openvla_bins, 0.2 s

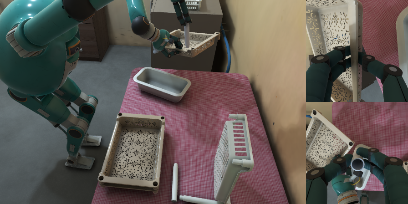R 125 -308 848, 40 64 66, -9 74 -66, 6, tips 0 -14 144, 12 7 145, -12 12 146. L 113 -237 1054, 70 27 67, -43 90 9, 0, tips 0 5 143, 12 -9 146, -12 -8 146. Camera 1475, 0 -73 -68

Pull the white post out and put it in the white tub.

116 137 129 141 110 142 0 128 128 128 128 128 128 128 128 128 121 120 137 128 128 128 0 128 128 128 128 128 128 128 128 128
